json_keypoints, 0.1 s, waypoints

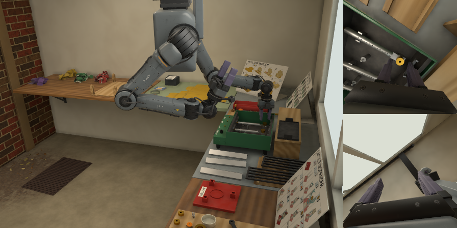R 233 -201 598, 45 2 89, -19 98 7, 94. L 516 384 114, 0 0 -100, 100 9 0, 40. Base. Camera 109 -1526 932, -9 92 -38, 100 8 -5
{"right": {"points": [179.4, -202.9, 490.8, 243.7, -256.6, 593.9, 222.4, -145.0, 602.4]}, "left": {"points": [515.9, 384.1, 233.9, 546.0, 386.7, 114.0, 486.3, 381.3, 113.8]}, "base": [0.0, 0.0, 0.000]}

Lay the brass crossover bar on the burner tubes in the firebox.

{"right": {"points": [178.8, -204.0, 490.5, 244.2, -256.5, 593.5, 222.0, -145.0, 601.5]}, "left": {"points": [491.2, 442.8, 273.9, 519.9, 451.3, 153.9, 462.6, 433.0, 153.9]}, "base": [-0.1, 0.1, 0.000]}
